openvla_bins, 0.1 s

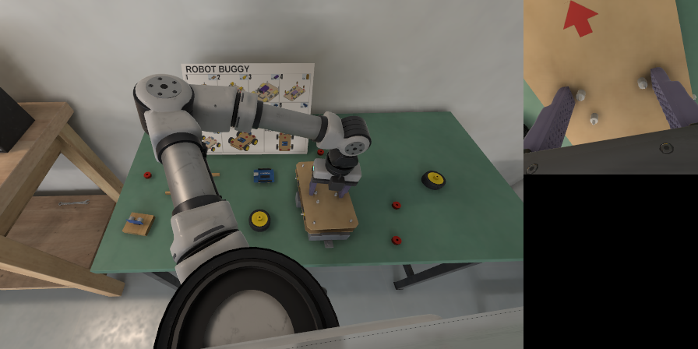R 187 51 649, 0 58 81, 99 8 -6, 74. Base. Head -7 54. Camera 634, 0 -58 -81

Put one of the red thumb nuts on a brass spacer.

128 127 126 128 128 128 172 128 128 128 128 128
